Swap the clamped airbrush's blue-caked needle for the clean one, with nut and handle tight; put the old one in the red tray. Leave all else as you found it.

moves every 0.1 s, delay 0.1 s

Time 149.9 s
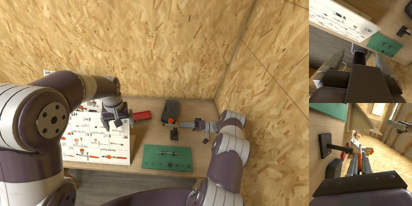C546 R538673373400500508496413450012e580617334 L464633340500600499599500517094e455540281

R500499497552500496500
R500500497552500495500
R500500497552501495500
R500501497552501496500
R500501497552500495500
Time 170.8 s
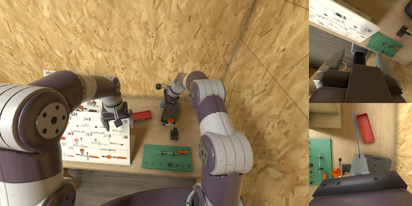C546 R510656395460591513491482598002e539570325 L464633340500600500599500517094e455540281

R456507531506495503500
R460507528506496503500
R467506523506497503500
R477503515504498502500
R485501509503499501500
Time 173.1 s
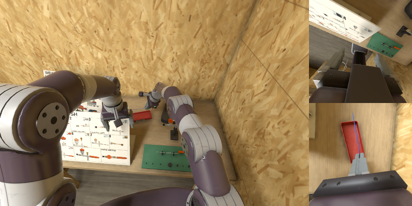C546 R487682411461590521484471594002e526599338 L465633340500600499599500517094e455540281

R501532497501502496500
R500525499501502496500
R500518499501501497500
R500513499501501498500
R500509499501500498500
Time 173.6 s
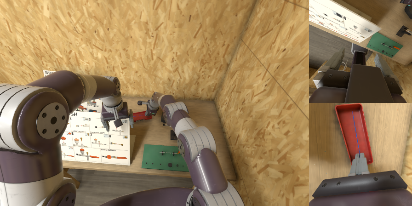C546 R488697411468592523484471594002e523609339 L465633340500600499599500517094e455540281

R500506498501500499500
hold
hold
hold
R500500498
R500499498500500499514
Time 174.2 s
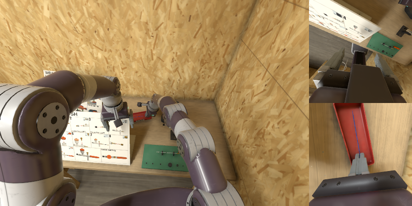C546 R487699411469592524484470594002e522611339 L465633340500600499599500517094e455540281

R501499499500500499510
R501499499
hold
R500498499
R500489499500500501500
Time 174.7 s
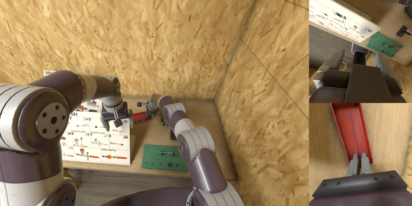C546 R488698411470592524484470594012e522611339 L465633340500600499599500517094e455540281

R500477499500499503508
R500462499499499504500
R500452498499498505500
R500448498499498506500e509473495 Le500500501
R500448497498498507500e509475493
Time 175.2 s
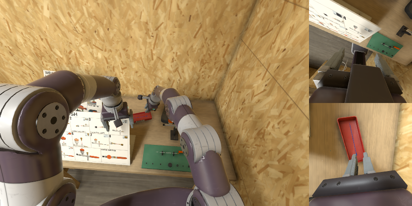C546 R487681410463590523484469594020e524599338 L465633340500600499599500517094e455540281

R503452487497499506500e510467491 Le500500503
R506459475496500505500
R509475461494503502500
R512490452492505500500
R513499448491506498500
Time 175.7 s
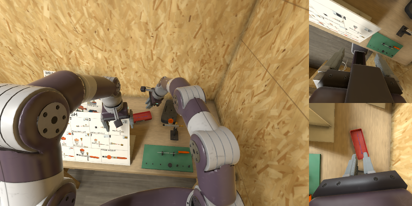C546 R491662398456588518489475596020e529580329 L465633340500600499599500517094e455540281

R513502447491506498500
R513503447491505498500
R513503447491505498500
R513503447492506498500
R514504447492506498500
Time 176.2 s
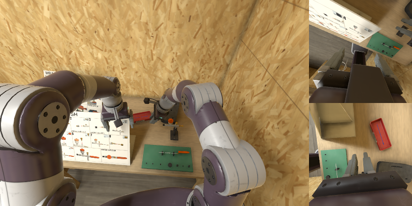C546 R498664370460591510500489599020e532566315 L465633340501600499599500517094e455540281

R517509450492505498500
R521515454493504498500
R524524462495503498500
R527531471
R527534477
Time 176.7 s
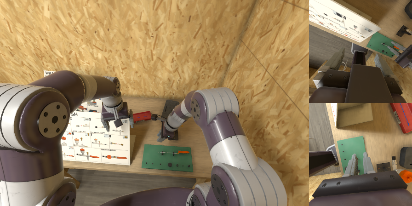C546 R509673347464593504508499600020e536562305 L464633340501600499599500517094e455540282

R525531482
R518523487
R511514491
R507508495
R504504497500500500500
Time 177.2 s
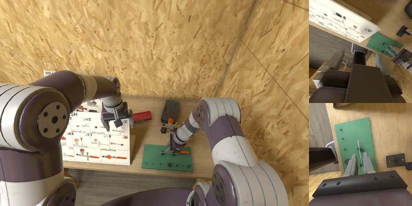C546 R519686340464593503508499600020e541570306 L464633340500600499599500517094e455540281

hold
R501500498
R500500499
hold
hold
hold
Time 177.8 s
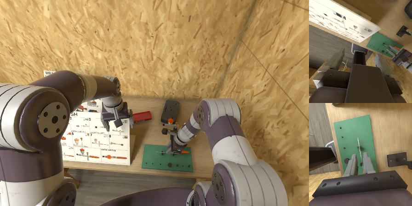C546 R520687340464593503508500600020e542571307 L464633340500600499599500517094e455540281

R499509499500500500491
R499518499
R499518499
R499513498
R499510498
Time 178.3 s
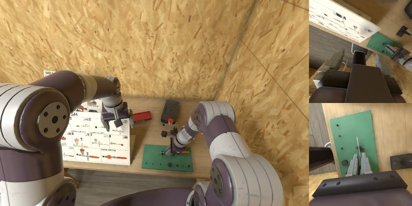C546 R520694339463593503508500600011e542577309 L464633340500600499599500517094e455540281

R499507499
hold
R500500499
hold
R500499499500500500489
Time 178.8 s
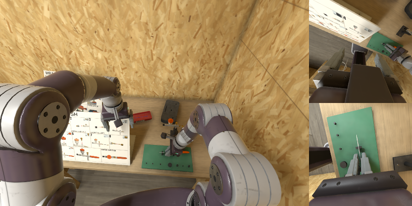C546 R519697339464593503508500600011e542580310 L464633340500600499599500517094e455540281

hold
hold
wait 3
R500492500
R502484500
R510478502
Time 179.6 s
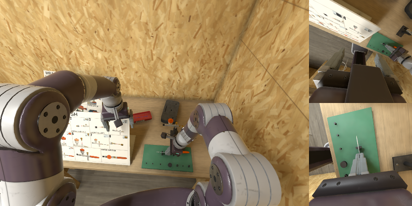C546 R519695340463593503508500600000e542578310 L464633340500600499599500517094e455540281

R520475506
R532479512
R541486516
R544489518
R545489518
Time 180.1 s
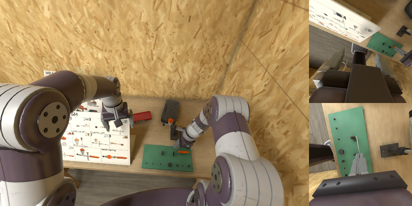C546 R533684345463593503508500600000e550571309 L464633340501600500599500517094e455540282

R545489517e523502505
R544488518e522504505
R538489524e519507510
R530491530e515509515
R517494530e508511516
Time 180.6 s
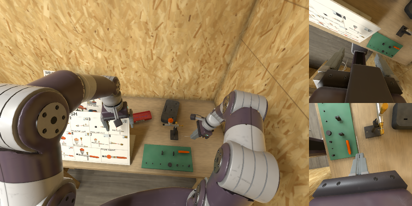C546 R557678356463593503508500600000e562571313 L464632340500600500599500517094e454540281

R505496527e503510514
R500497520501500500500e501508511
R499497514e501506508
R499498507e500504504
Re499503501 Le500500501
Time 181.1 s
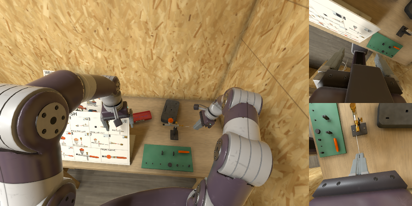C546 R561675369463593503508500600000e564576319 L464632340500600500599500517094e454540281

hold
hold
hold
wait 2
R499498500
hold
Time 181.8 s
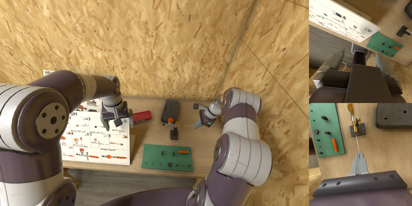C546 R561675370463593503508500600000e564576319 L464632340500600499599500517094e454540281

R499499499
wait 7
R497500499
R495500499
R494500499
R494499499
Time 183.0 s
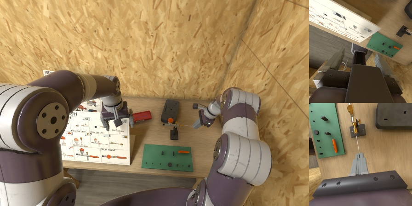C546 R560676370463593503508500600000e564576320 L464632340500600499599500517094e454540281

R495499499
R496499499
R497499499
hold
hold
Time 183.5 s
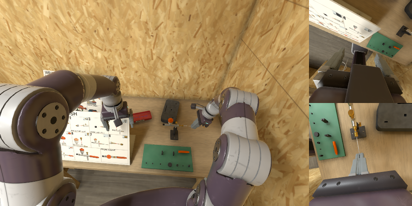C546 R558676370463593503508500600000e563576320 L464632340500600499599500517094e454540281

R491499500
R482499500
R478498500
R479498501
R485499501
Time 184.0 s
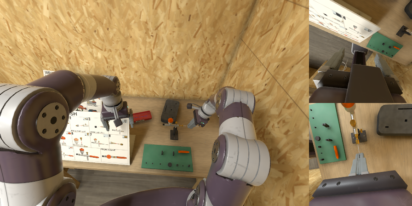C546 R552676371463593503508500600000e559575320 L464632340500600499599500517094e454540281

R492499500500500500514
hold
hold
hold
R502499498
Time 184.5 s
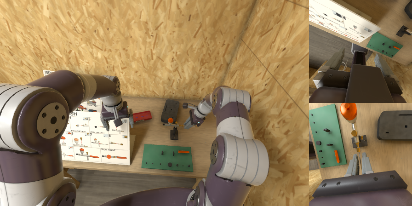C546 R548676371463593503508500600014e557575320 L464632340500600499599500517094e454540281

R515499497
R528499496500500501500
R530499496
R525499497
R518500498500500500500
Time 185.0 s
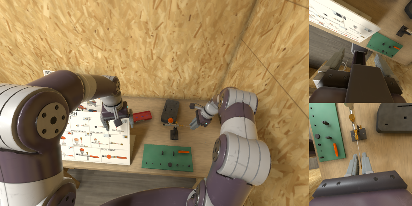C546 R558676370462593503508500600014e563576320 L464632340500600499599500517094e454540281

R511499498
R506499498
R503499498
R502499499
R501499499
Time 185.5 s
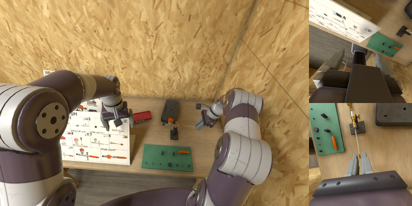C546 R564676370462592503508500600014e566577320 L464632340500600499599500517094e454540281

hold
hold
R500498499500500500493
R500498499500500500486
R500499499
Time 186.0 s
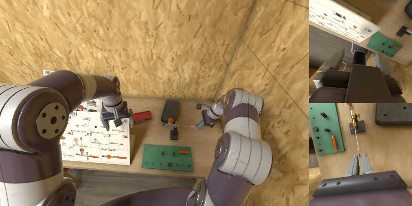C546 R565676370462592503508500600004e567577320 L464632340500600499599500517094e454540281

R497499499
R486498500
R472498501500500499500
R464498501500500499500
R464499502
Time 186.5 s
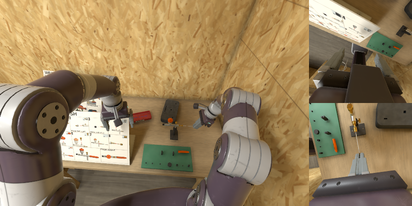C546 R559675370463593503508500600002e563576320 L464632340500600499599500517094e454540281

R475499501500500500500
R486499500
R494499499
hold
hold
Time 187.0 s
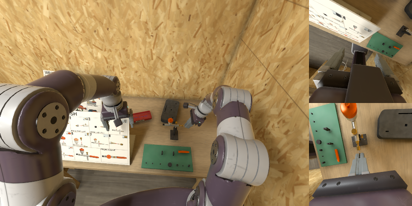C546 R548675371464593503508500600002e557574320 L464632340500600499599500517094e454540281

hold
R497499499501500501515
R497499499501500501514
R497499499
R499499499500500500500
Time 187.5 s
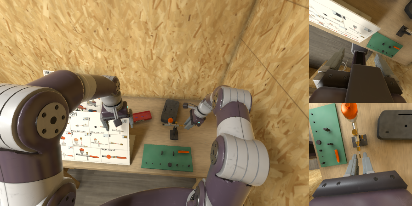C546 R548675371464593503508499600016e557574320 L464632340500600499599500517094e454540281

hold
hold
hold
hold
hold
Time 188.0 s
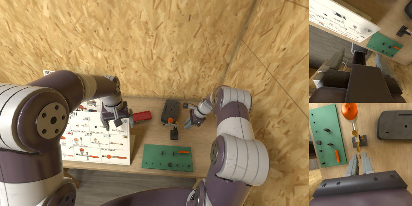C546 R548675371464593503508500600016e557574320 L464632340500600499599500517094e454540281

R497500499500500507504
R495500499501500515500
R495500499502500518497
R495500499502500518500
R495500499501500518500
